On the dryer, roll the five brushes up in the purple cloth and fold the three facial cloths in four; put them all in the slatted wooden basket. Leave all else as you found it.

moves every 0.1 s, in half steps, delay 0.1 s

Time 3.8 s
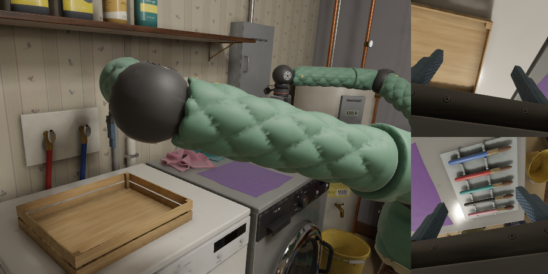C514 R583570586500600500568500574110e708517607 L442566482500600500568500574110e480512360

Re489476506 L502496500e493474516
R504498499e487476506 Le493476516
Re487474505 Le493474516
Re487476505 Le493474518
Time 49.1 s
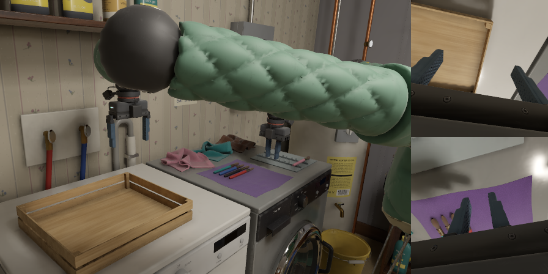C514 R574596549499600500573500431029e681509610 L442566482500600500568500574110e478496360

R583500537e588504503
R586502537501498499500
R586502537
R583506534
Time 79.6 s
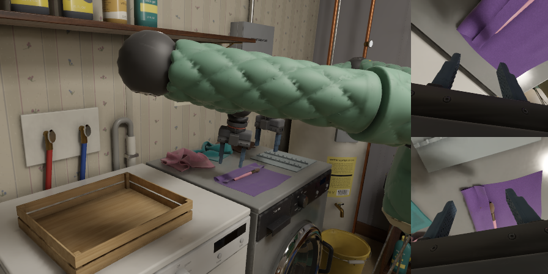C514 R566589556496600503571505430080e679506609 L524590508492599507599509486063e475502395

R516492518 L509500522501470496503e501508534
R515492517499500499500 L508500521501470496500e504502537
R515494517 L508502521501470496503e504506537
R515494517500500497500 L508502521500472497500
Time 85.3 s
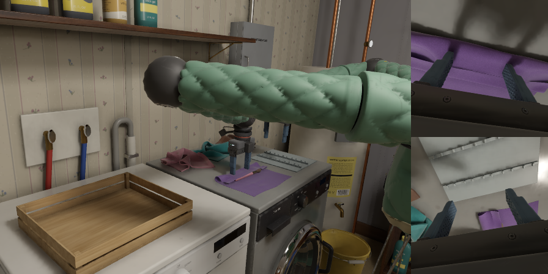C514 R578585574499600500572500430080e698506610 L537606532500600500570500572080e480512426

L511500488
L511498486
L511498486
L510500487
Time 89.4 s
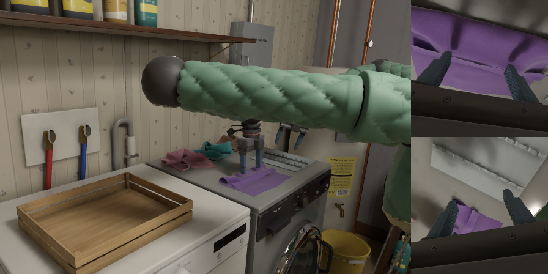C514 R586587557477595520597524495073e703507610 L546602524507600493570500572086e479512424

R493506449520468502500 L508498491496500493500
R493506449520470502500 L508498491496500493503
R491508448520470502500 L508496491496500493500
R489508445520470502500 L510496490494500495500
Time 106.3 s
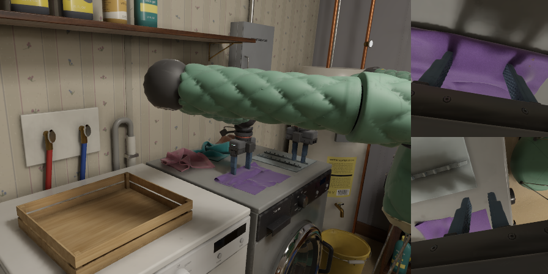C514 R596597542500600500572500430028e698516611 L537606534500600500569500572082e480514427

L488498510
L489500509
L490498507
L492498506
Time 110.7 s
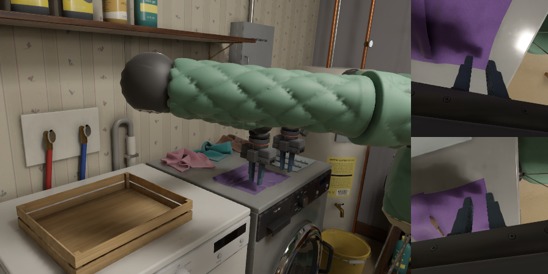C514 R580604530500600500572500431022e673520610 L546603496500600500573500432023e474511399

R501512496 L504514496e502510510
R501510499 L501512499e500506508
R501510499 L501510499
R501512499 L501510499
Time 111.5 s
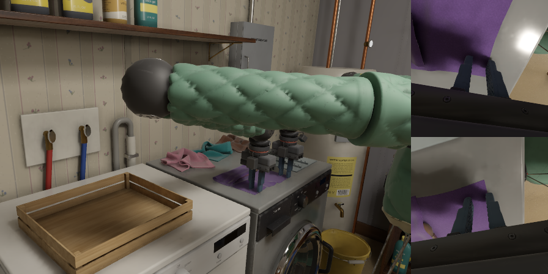C514 R580609529500600500572500431022e672523610 L546608495500600500573500432023e474513400

hold
L501498499
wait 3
L503498500
hold
L501498499
hold
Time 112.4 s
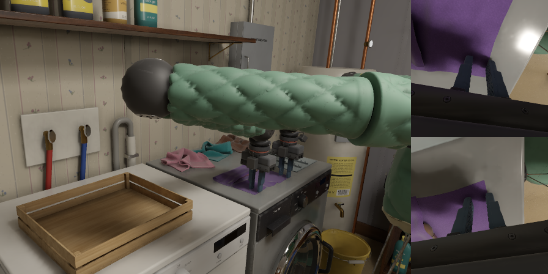C514 R580609529500600500572500431022e672523610 L546608496500600500573500432023e474513400

L501500499
R501500499
R501504499 L501502499
R501504499 L501502499
R501504499 L501504499
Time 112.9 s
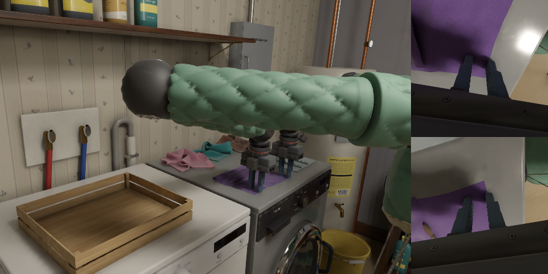C514 R580609529500600500572500431022e672524610 L546609496500600500573500432023e474514401

R501502499 L501504499
R501504499 L501504499500500500497
L501504499500500500496
R500504500500500500497 L500504500
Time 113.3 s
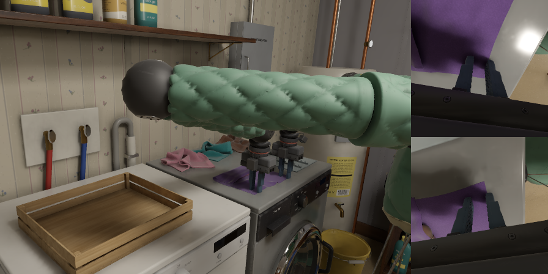C514 R580609529500600500572500431022e672524610 L546609496500600500573500431019e474514401

L499502501
R499502501500500500492 L497502503500500500496
R497502503 L496502502
R497502503500500500493 L496502502500500500492
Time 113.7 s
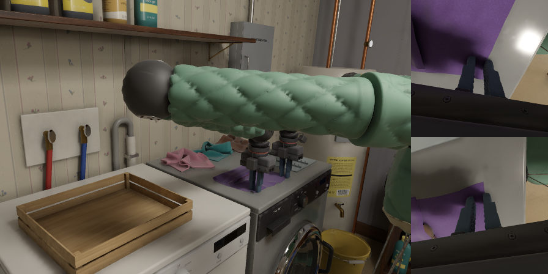C514 R580609530500600500573500431014e672524610 L546609496500600500573500431015e474514401

R499502501500500500493 L497502503500500500492
R499502501500500500495 L499502501500500500495
R499502501 L499502501
R499502501 L499502501
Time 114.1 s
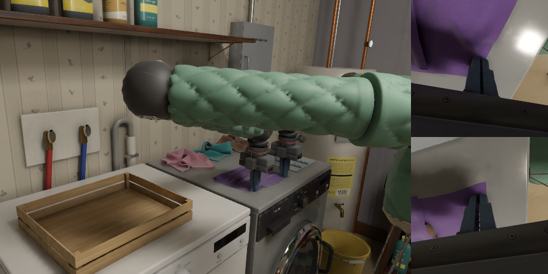C514 R579609530500600500573500431000e672524610 L545609497500600500573500432001e474514401

R499502501 L497502503
R499502501
hold
hold
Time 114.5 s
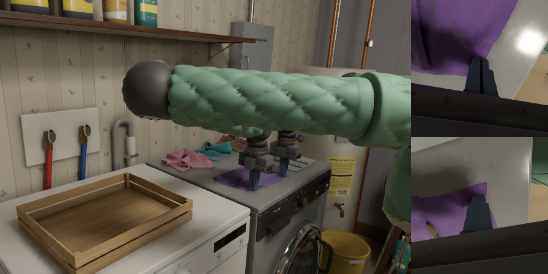C514 R579609531500600500573500431000e672524609 L544609497500600500573500432001e474514401

hold
hold
R500494500501500501510
R500486500501498501515
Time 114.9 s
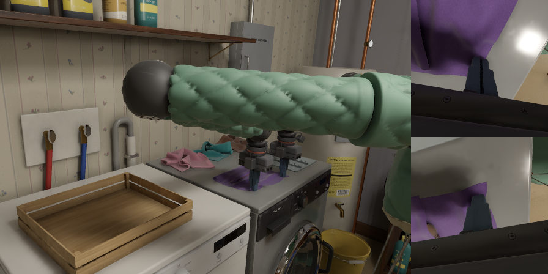C514 R578609531500600500573500431000e672524610 L544609497500600500573500432001e474514401

R499486501
R496492504500500500510
R493496504
R493498504500500500505
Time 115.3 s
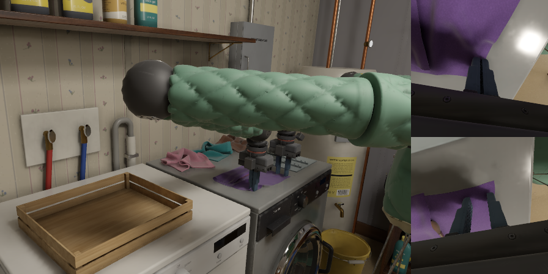C514 R577608532500600500573500431025e672523610 L544609497500600500573500432001e474514401

R494498503
R496498504
R499500501
R500504500
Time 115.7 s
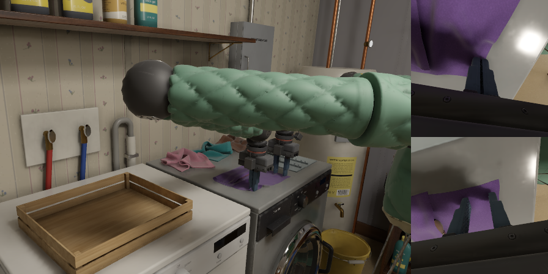C514 R576608533500600500573500432030e672523610 L544609497500600500573500432001e474514401

hold
hold
R501498499
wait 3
R501500499
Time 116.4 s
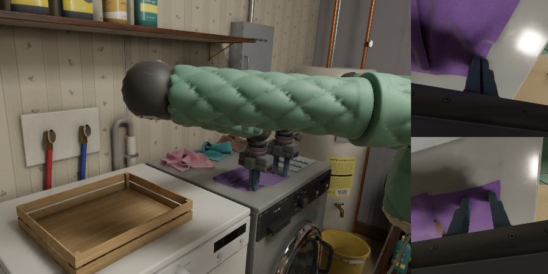C514 R576609533500600500573500432030e672524609 L544609497500600500573500432001e474514401

R501502499
R501504499
R501504499
R501504499
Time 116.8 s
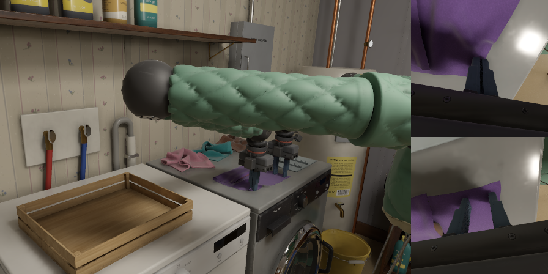C514 R576609533500600500573500432030e672524609 L544609497500600500573500432001e474514401

hold
R500504500500500500495
R499504501
R496504502500500500490
hold
R497504503501500501496
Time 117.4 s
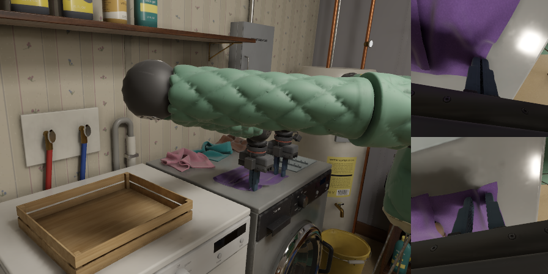C514 R576609533500600500573500432020e671524609 L544609497500600500573500432001e474514401

R497504503
R497502503500500500496
R497502503
R497504503500500500494
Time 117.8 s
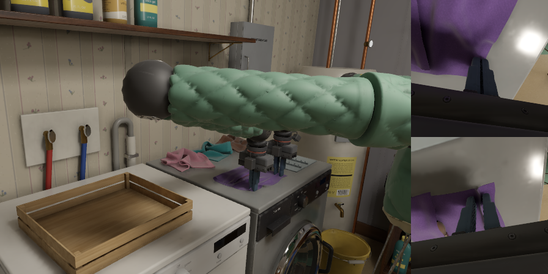C514 R575609534500600500573500432012e671524609 L544609497500600500573500432001e474514401

R497504503501500501494
R497502503501500501495
R496502504
R497504503
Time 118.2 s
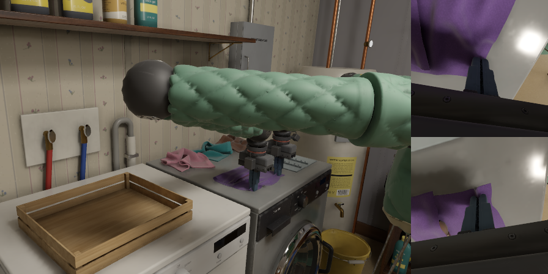C514 R574609535500600500573500432002e671524609 L544609497500600500573500432001e474514401

hold
hold
hold
R500494500499500499500 L499492499
R500486503 L499484499499500499500
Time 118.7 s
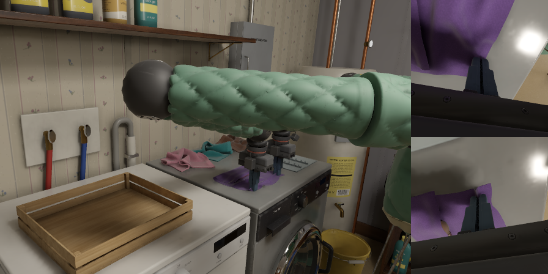C514 R574609535500600500573500432002e671524609 L544609497500600500573500432001e474514401

R499480504497500497500 L499480501
R499480501 L499480501497500497500
R499480501497500497500 L496480502
R497482503497500497500 L494480503497500497500
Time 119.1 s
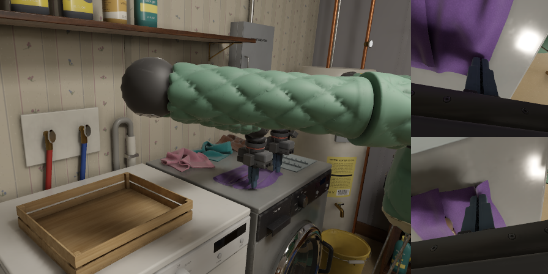C514 R573606536502600498573498432002e671523609 L543606498502600498573497432001e474512400

R496482504 L492480506
R495482506497500497500 L490478507497500497500
R493482510 L487478507
R492480512497500497500 L486478509498500496500
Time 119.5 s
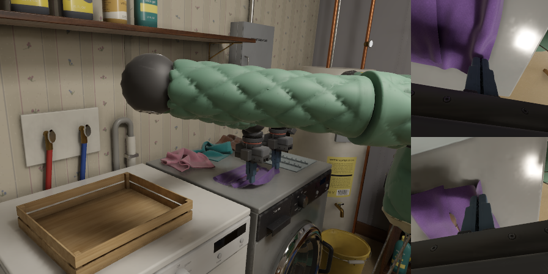C514 R572603538504600496573495432002e672521610 L541602499503600496573495432001e474510400

R490482510 L486480509
R490482510497500497500 L485480510497500497500
R489484512498500496500 L483482512497500497500
R488486513498500496500 L483484515497500497500
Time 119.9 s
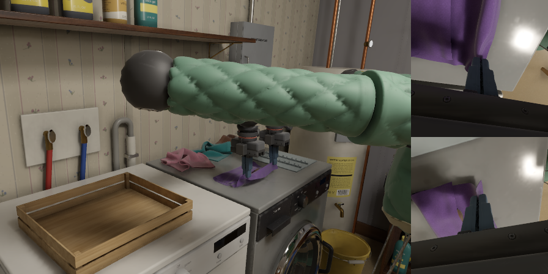C514 R570599540506600495573492432002e671520609 L538598502506600495573492432001e475509399

R488490513497500497500 L482488516497500497500e500496511
R486490515496500496500 L482488516496500496500
R485490516496500496500 L479488516496500496500
R482490516496500496500 L478490518496500496500
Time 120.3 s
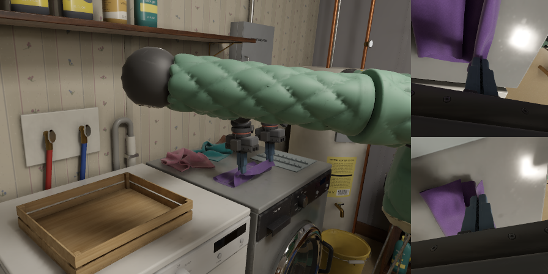C514 R567598544508599492572488432002e670519609 L534596505508599492573489432001e475508401

R481492518496500496500 L477492519496500496500
R481492518497500494500e479498496 L478492520496500496500e500508517
R482494516497500494500 L478494520496500496500e502506521
R483494515496500496500 L479494519496500496500e502504521
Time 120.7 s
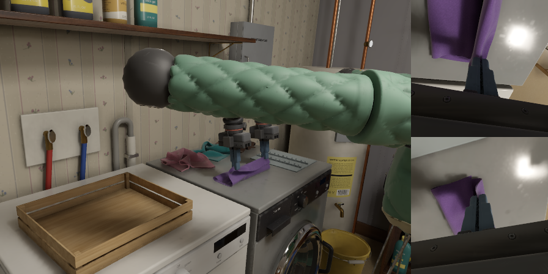C514 R562597547512599489572484432002e667518609 L529595510511599489572484432001e475508403

R483496515496500496500 L478496518496500496500
R485498516496500496500 L479500516496500496500
R486502515497500494500 L482502516496500496500
R486502515497500494500 L482504516496500496500
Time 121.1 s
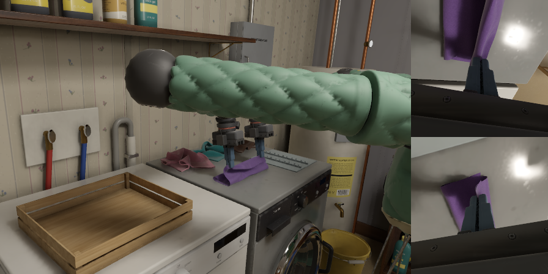C514 R559597551515598486571479433002e665519608 L524595514515598486571480433001e475509406

R486504512496500496500 L482506516496500496500
R486504512497500497500 L483506515496500496500
R488506510497500497500 L483506515497500497500
R486506512498500496500 L483506515497500497500
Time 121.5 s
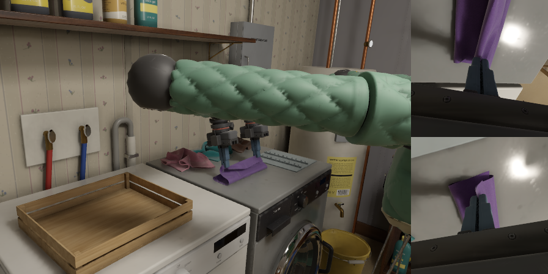C514 R556598554518597484571476434002e662521608 L520597517518597483571476434001e476511409

R488506513 L483508515
R488506513499500499500 L483508515499500499500e503508523
R488506510 L485508513
R488504510 L485506513
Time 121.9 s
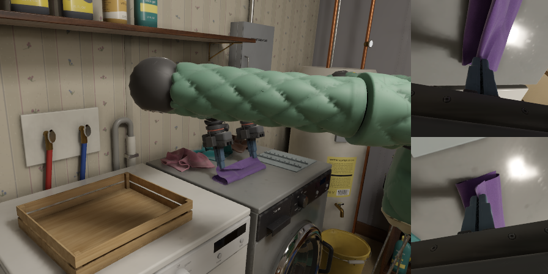C514 R553600556519597482570474434002e660522607 L517599521519597482570474434001e476512412

R488504510 L485508513
R488506510 L486508512
R488510510 L486510512
R489510512 L486510512
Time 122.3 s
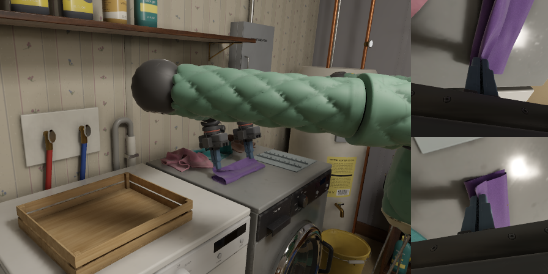C514 R550602559519597482570474434002e658523607 L513601524519597482571474434001e477514414

R490508510e480504495 L486510512
R490508510e479506494 L488510510e503516517
R489508509 L489510509e505512524
R490506507 L489510509
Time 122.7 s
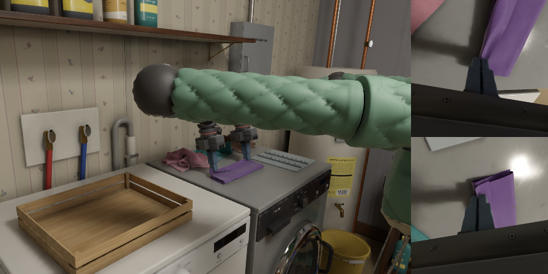C514 R547604561519597482570474434002e656523606 L511604526519597482570474434001e477515416

R496506504 L492508506
hold
hold
R501496499
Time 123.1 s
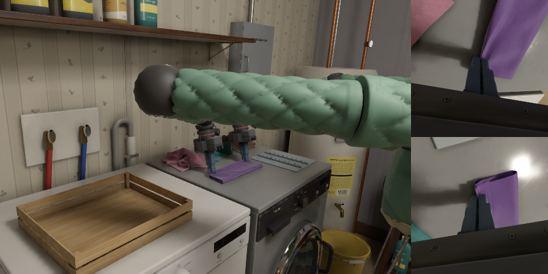C514 R546605562519597482570474434002e655524606 L509605527519597482571474434001e477516417

hold
hold
hold
R503498500
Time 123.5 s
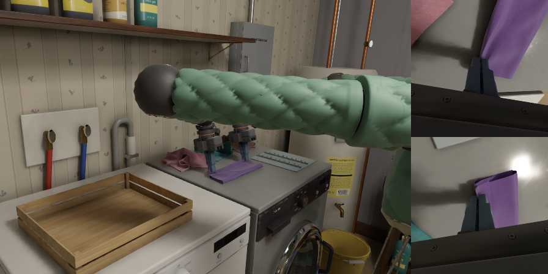C514 R546605562519597482570474434002e655524606 L509605527519597482571474434001e477516417

hold
hold
R501496499
hold
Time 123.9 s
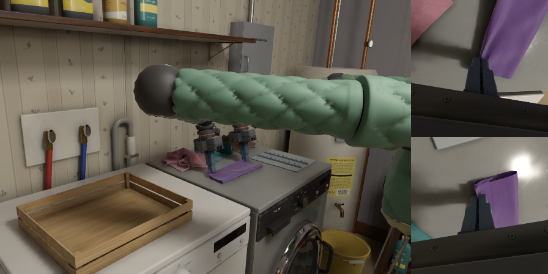C514 R546605562519597482570474434002e655524606 L510605527519597482571474434001e477516417

R501496499500500500514 L501498499500500500514
R501498499501500499500
hold
R501496499
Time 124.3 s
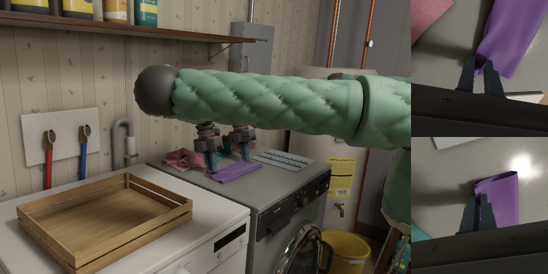C514 R546605562519597483570474434016e655524606 L509605527519597482571474434015e477516417

hold
L501496499
L501496499501500499500
hold
hold
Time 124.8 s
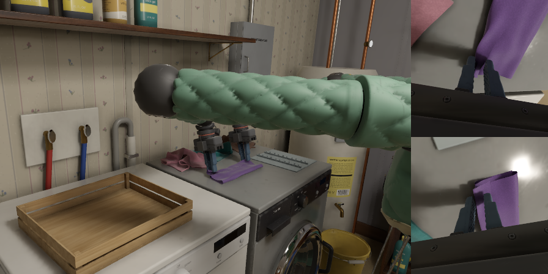C514 R547605562520597483570474434016e655524606 L509605527519597483570474434015e477516416

R500488500501500501500 L500486500500500503503
R499478501503500503500 L499476501502498504504
R497472503503500506500 L497470503504496504500
R497474503503500506500 L497472500504496504500
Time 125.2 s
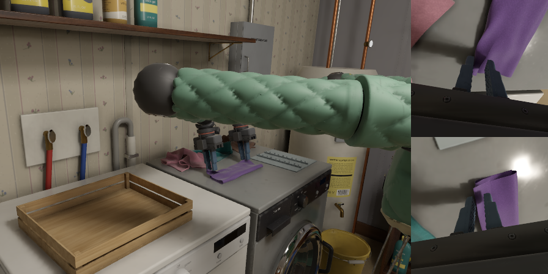C514 R546603563518597484571476433016e656522606 L509603528518597484571476434019e477514416

R499476501504500504500 L497476500502496504500
R500478500503500503500 L499482501502494504506
R501482501503500503500 L501490501502492504500
R503486503503500503500 L503494500502490504504
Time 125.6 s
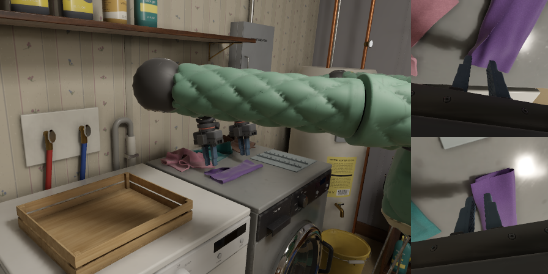C514 R546599563515598486571479433016e657520607 L508599528516598486575479437025e477512415

R506486503504500504500 L506494500500486506500
R509486503 L507494501502482507504e503494514
R510486504503500503500 L510494501502480507500
R510488504503500503500 L510494504500478506506
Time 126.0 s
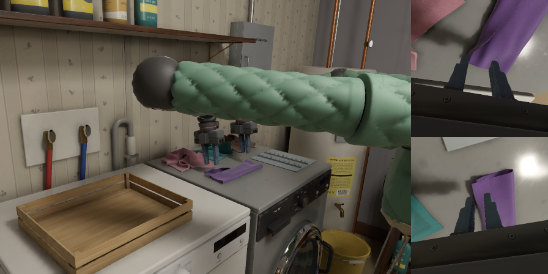C514 R547596564513598488572482432016e659518607 L509598529513598488582483445033e477510415

R511488505503500503500 L511498502500474506500
R513488507503500503503 L513496504500472506505
R516488509503500503500 L513496504499470507500
R516488509503500503500 L516496507499468507506
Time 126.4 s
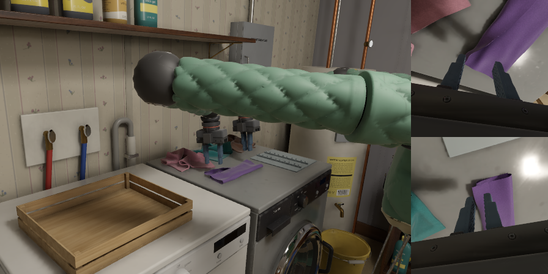C514 R549594566511599490572485432018e663517608 L511598530511599491591486461044e477509416

R517488511502500504500 L517496505500466506500e505498521
R517490511502500504500 L517496505502464507506e505494518
R519490512503500503500 L517496505502464507500
R520490511503500503500 L519496507500464506506
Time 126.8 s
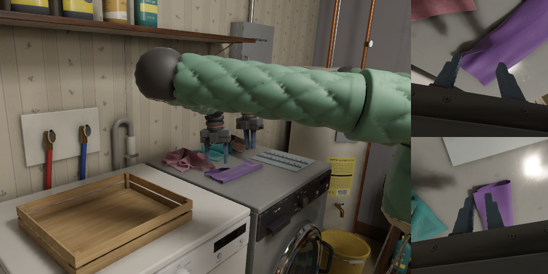C514 R552593568509599492572488432019e668517609 L515598531508599493598491485056e478506418

R519490509503500503503 L519496507500464506500
R520492511503500503500 L520496508500462506505
R520492514 L519496507502462504500e506498522
R520490514503500503500 L519496507502462504504
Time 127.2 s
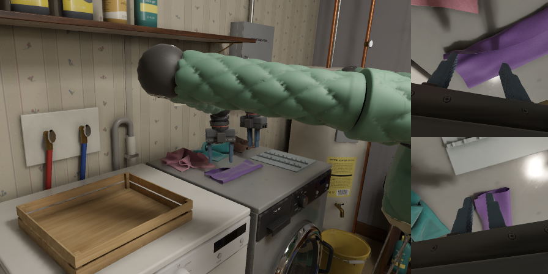C514 R556591571507600494572491432022e673516610 L518597533506600495599495511067e479505420

R520490511 L519496507502464504500
R522490512503500503500 L520498508502466504504
R522492512503500503503e513498501 L519496507502466504500
R520492511503500503500 L519496507500468503503
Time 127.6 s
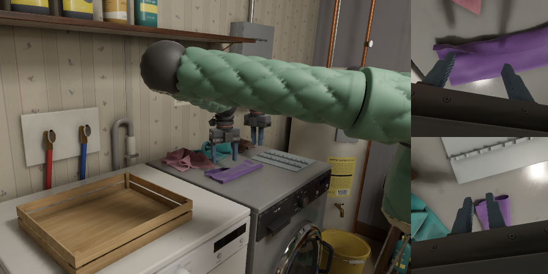C514 R560590574505600495573493432022e679515610 L522597535504600497593498536075e480503423

R519492509 L517496505500470503500
R519492509503500503500 L517498505503472503500
R519492509 L514498505503476503500
R520490508503500503500 L514498505501478501500e506500520
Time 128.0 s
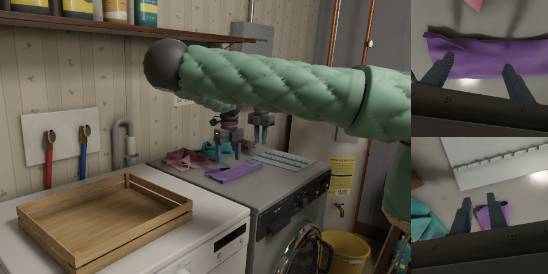C514 R564589577503600497573496432025e684514611 L526597537502600498584499555078e480503425

R520492508503500503503 L514500505501480501500
R519492507503500503504 L514500505501482501503
R520492508 L514506502501484501500
R519492507501500501500 L511510502501486501500
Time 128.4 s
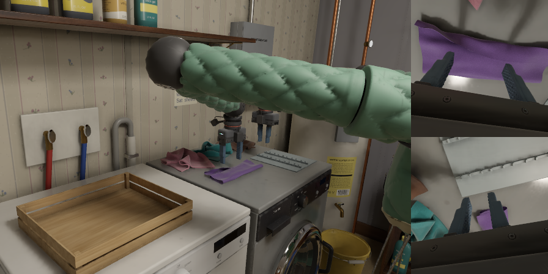C514 R568588579501600498573498431029e689514611 L528598538501600499575500566081e482502428

R520494508503500503500 L513514504501486501500
R519494507 L513512504501488501500
L510506501
R504496498
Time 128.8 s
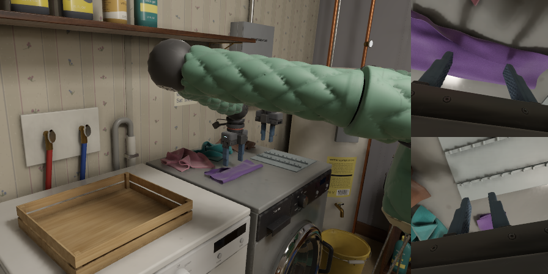C514 R572587581500600500573500431029e694514611 L531601539500600500569500572081e482503430

hold
hold
hold
hold
